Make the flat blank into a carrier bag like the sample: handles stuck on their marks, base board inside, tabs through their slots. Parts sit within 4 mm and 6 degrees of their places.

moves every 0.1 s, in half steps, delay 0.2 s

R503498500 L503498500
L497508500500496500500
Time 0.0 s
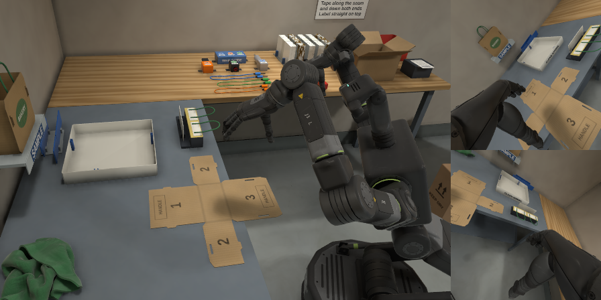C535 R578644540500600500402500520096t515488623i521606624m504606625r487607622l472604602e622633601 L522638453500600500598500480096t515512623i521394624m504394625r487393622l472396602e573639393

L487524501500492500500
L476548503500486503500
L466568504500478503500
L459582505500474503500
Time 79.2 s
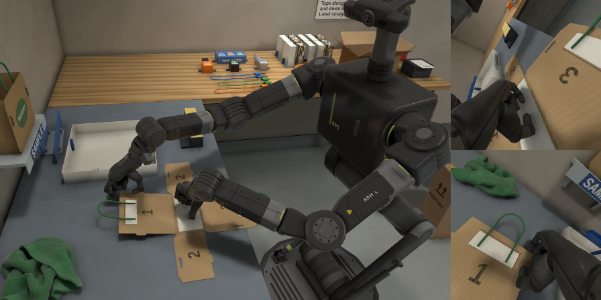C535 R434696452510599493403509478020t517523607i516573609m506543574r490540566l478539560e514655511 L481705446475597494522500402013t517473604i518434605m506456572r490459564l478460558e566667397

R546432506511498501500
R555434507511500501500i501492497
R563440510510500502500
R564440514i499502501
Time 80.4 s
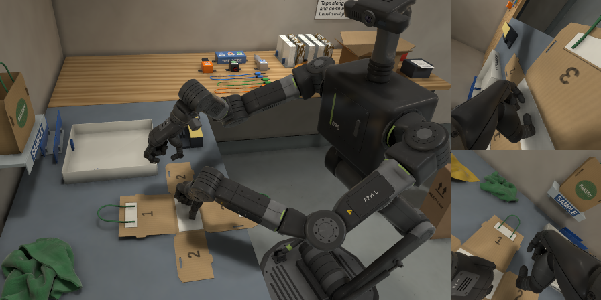C535 R464667459507600501403507478018t516524607i517570608m506543574r490540566l478539560e513659524 L481705446475597494522500402013t517473605i518433605m506456573r490460565l478461558e566667397

R518498499
hold
R504498499
hold
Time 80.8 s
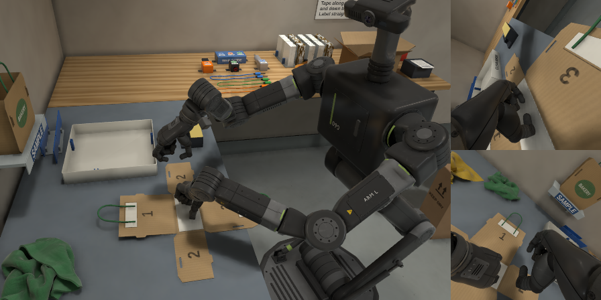C535 R470667459507600502403507478018t516524607i517570608m506543574r490540566l478539560e513661525 L481705446475597494522500402013t517473605i518433605m506456573r490460565l478461558e566667397

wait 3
R499498499
hold
R499500499
hold
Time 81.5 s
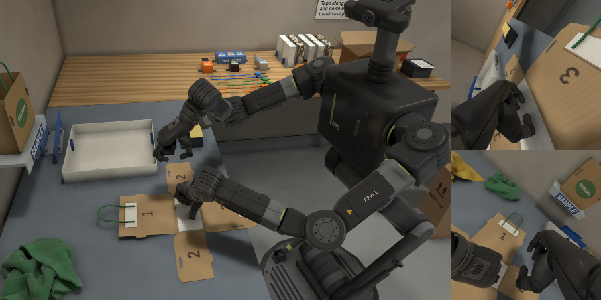C535 R470667459507600502403508478018t516524607i517570608m506543574r490540566l478539560e513661524 L481705446475597494522500402013t517473605i518433605m506456573r490460565l478461558e566667397

hold
hold
R483500496
R461504492
R433506488
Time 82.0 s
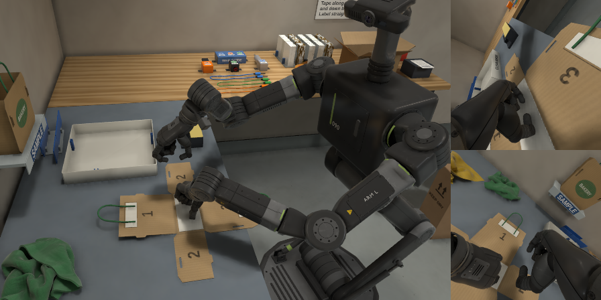C535 R469667459507600502403508478018t516524607i517570608m506543574r490540566l478539560e513661524 L481705446475597494522500402013t517473605i518433605m506456573r490460565l478461558e566667397

R411510486499502499500e487464480
R400518485e487458471
R399530484497502500500e492460464
R406548483494502500500
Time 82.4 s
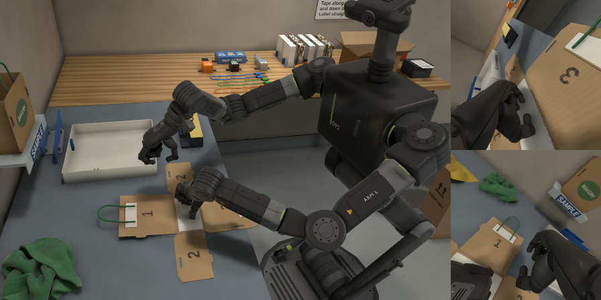C535 R457669457508600502403508478018t516524607i517570608m506543574r490540566l478539560e512656521 L481705446474597494522500402013t517473605i518433605m506456573r490460565l478461558e566667397

R417566486492502500500
R434584490489502499500
R449592492487502501500
R468594494490502501500
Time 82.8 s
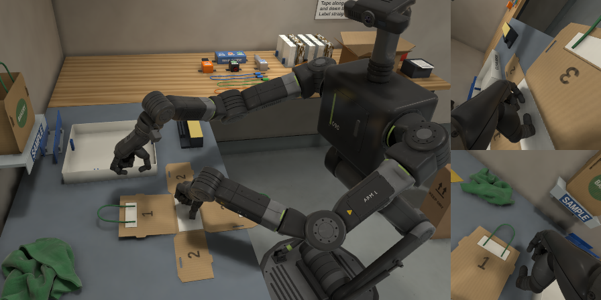C535 R438678453510599499403510479018t516524607i517570608m506543574r490540566l478539560e511649513 L481705446474597494522500402013t517473605i518433605m506456573r490460565l478461558e566668397

R480584496
R493568498
R499552499499500501500
R501538501
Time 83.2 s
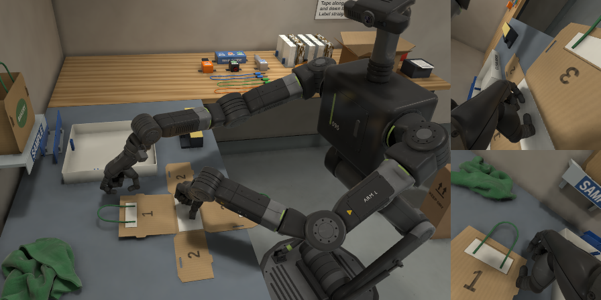C535 R430696452511599492403509479018t516524607i517570608m506543574r490540566l478539560e513649507 L481705446475597494522500402013t517473605i518433605m506456573r490460565l478461558e566668397

R501528501
R503516500
hold
hold
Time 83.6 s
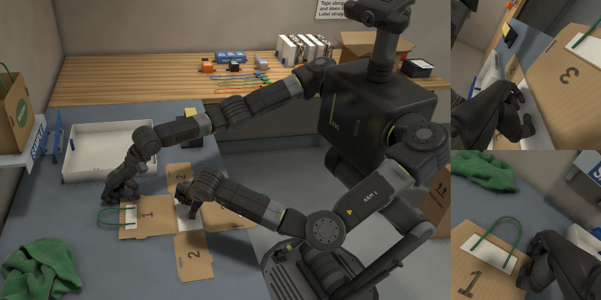C535 R430705452511599492403509479018t517524607i517570608m506543574r490540566l478539560e514651505 L481705446474597494522500402013t517473605i518433605m506456573r490460565l478461558e566668397

R508504500i500501501
R515502502 L501512499
R520502504
R518502505
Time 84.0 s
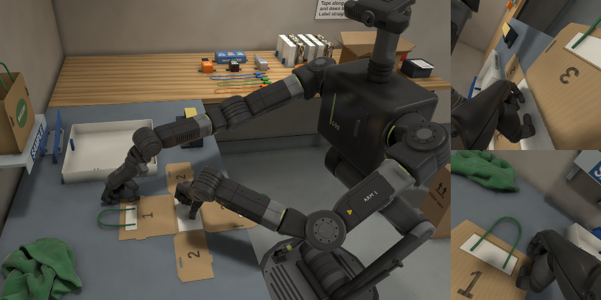C535 R430705452510599491403508479018t517524607i517570607m506543574r490540566l478539560e514651505 L481705446474597494522500402014t517473605i518433605m506456573r490460565l478461558e566667397

R513500505
R508498503
R506496503
R506490503
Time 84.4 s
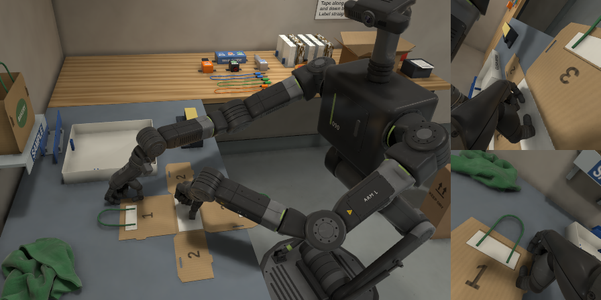C535 R433705452510599492403508479019t517524607i517572608m506543574r490540566l478539560e515656509 L481705446474597494522500402014t516474605i518433605m506456573r490460565l478461558e566667397

R506482503i500496499
R506474503
R508466503i500495499
R511456503i500494498
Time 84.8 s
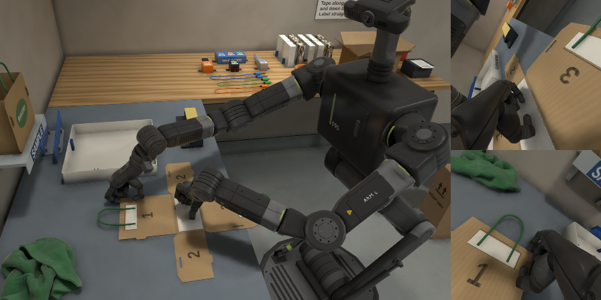C535 R433704452510599492403508479020t517523607i517574609m506543574r490540566l478539560e514657510 L481705446474597494522500402014t516474605i518433605m506456573r490460565l478461558e566667397

R517446504503500500500
R522440504506500500500i501493498
R531434504508500500500i501492498e492488515
R539432505511500501500i501492498e491488517
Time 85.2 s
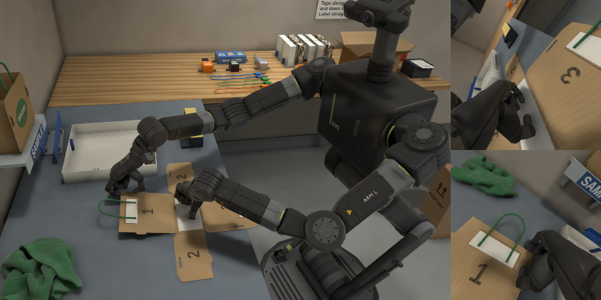C535 R434695453510599492403508479020t517523607i516573609m506543574r490540566l478539560e513656512 L481705447474597494522500402015t517474605i518433605m506456573r490460565l478461558e566667397

R549434507511498501500i501492497
R559438508511498501500i501493497
R566442510i501493498
R572450513
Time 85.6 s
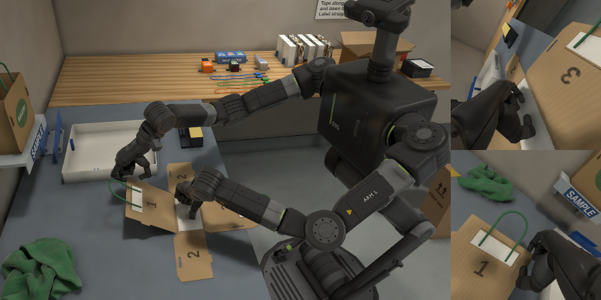C535 R441682454508600498402508480019t517523607i517571607m506543574r490540566l478539560e512654516 L481705447474597494522500402015t516474605i518433605m506456573r490460565l478461558e566668397

R573460512501500499500
R572470513i500497501
R563478513i499500501
R555480513500500500500i499501501
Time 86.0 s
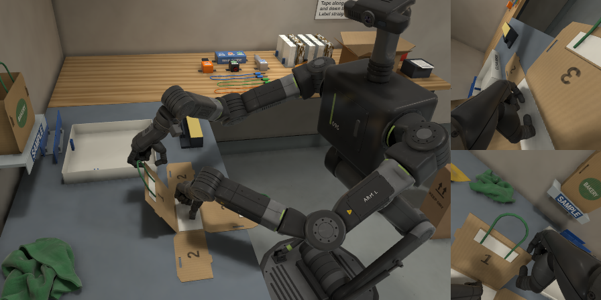C535 R453671457507600501402507480016t516524607i518566605m506543574r490540566l478539560e512656521 L481705447474597494522500402015t516474605i518433605m506456573r490460565l478461558e566668397

R548486508i499502501
R544490504i499502501
R537494502i499502501
R527496500i499502500
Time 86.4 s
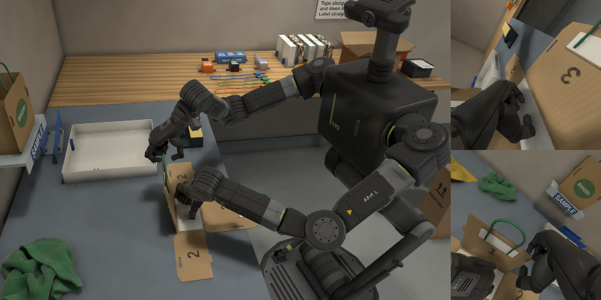C535 R465668459506600501402507480017t516524607i517567607m506543574r490540566l478539560e513660524 L481705447474597494522500402015t516474605i518433605m506456573r490460565l478461558e566668397

hold
R506498497
hold
hold
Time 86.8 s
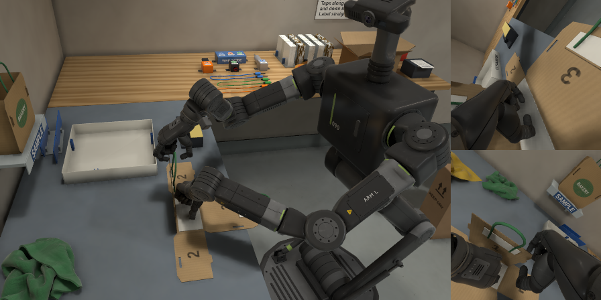C535 R470667459507600501402507480018t516524607i517570608m506543574r490540566l478539560e514662525 L481705447474597494522500402015t516474605i518433605m506456573r490460565l478461558e566667397

hold
R504506502
R506514503500502500500
R503518503
R501514501 L502510496
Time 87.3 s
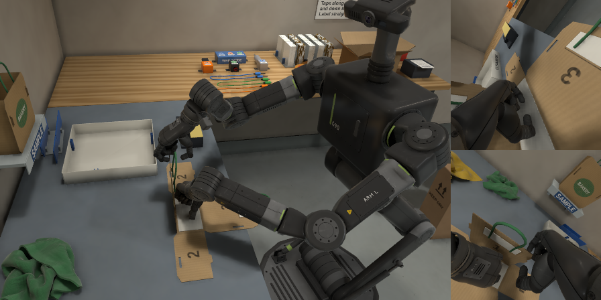C535 R470668459507600501402507480018t516524607i517570608m506543574r490540566l478539560e514662524 L481705447474597494522500402015t516474605i518433605m506456573r490460565l478461558e566667397

R503508500 L503494497500502500500
R503508500 L506476492500504500500
L511460468500504500500
L516454437499504501500t500501500i500499501m500500501r500500502l500500501
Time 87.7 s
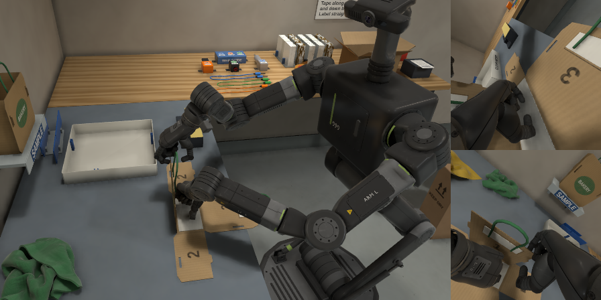C535 R470669460506600501402506481018t516524607i517570608m506543573r490540566l478539560e514663525 L481704446475597494521500402016t517475606i517431607m506456573r490460565l478461558e566667397

Rm500500503 L521468408
L522484393500502500500
L524494386e535488444
Rm500501503 L524496386502500496500
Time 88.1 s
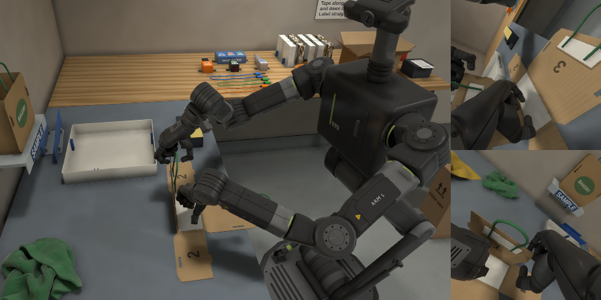C535 R470669459506600501402506481018t516524607i517570608m506543573r490540566l478539560e514663525 L484697433474596494519499402017t517476606i517430608m506456574r490460566l478461559e569665389

L523494385506500489500
L520496385512500484500
L515496389515502478500
L515500397518502473500
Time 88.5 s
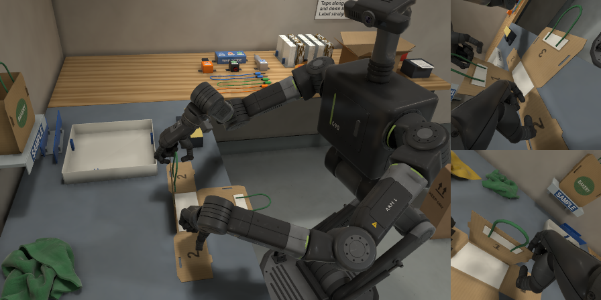C535 R470669459506600501402506481018t516524607i517570608m506543574r490540566l478539560e514663525 L489697409478598498519502402018t517476606i517430608m506456574r490460566l478461559e575662379

L512516421515502475500
L510540445511502482500
L506546471505500490500
L505536487
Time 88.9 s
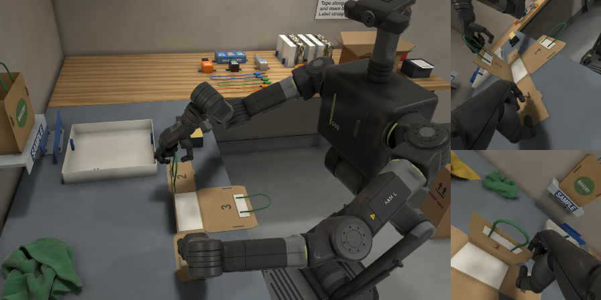C535 R470669459506600501402506481018t516524607i517570608m506543574r490540566l478539560e514663525 L492699391494599510518511402018t517476606i517430608m506456574r490460566l478461559e570654379

L503520497499500499500
R504508502
hold
Ri500500499
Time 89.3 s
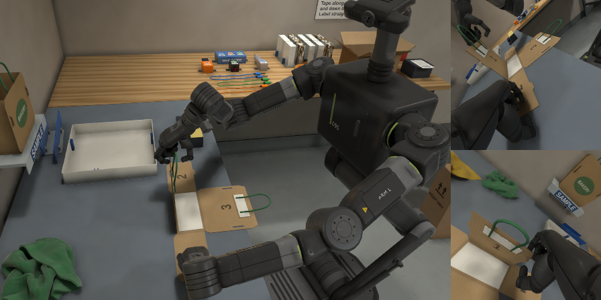C535 R470669459506600501402506481018t516524607i517570608m506543574r490540566l478539560e514663525 L493705388497599511518512402017t517476606i517430608m506456574r490460566l478461559e566652384

Rm500500503 Lt500501501
L501502504
Ri500500501 L501502507
L499502511
L501502513
L501502513t500501501
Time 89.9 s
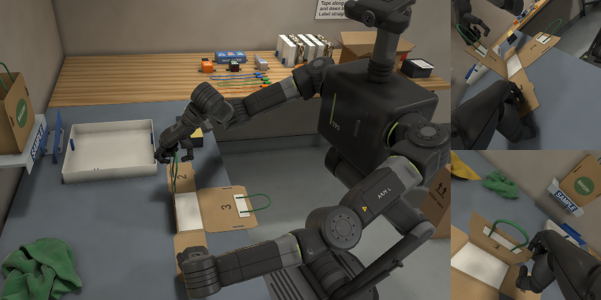C535 R470669459506600501402506481018t516524607i517570607m506543575r490540566l478539560e514663525 L493705388497599511518511402018t517476606i517430608m506456574r490460566l478461559e566651384

L501500507
Rm499501502 L501496504
L501492504
L501486504
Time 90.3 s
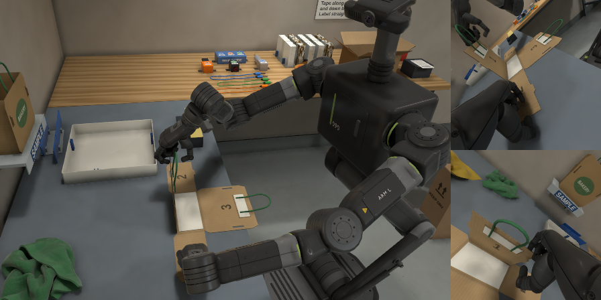C535 R470669459506600501402506481018t516524607i517570608m506543575r490540566l478539560e514663525 L492705390498599511518511402019t517477606i517430608m506456574r490460566l478461559e566652384

Rm500501502 L501478504
L501470504t501499500
L501462507t501498500
L499452511
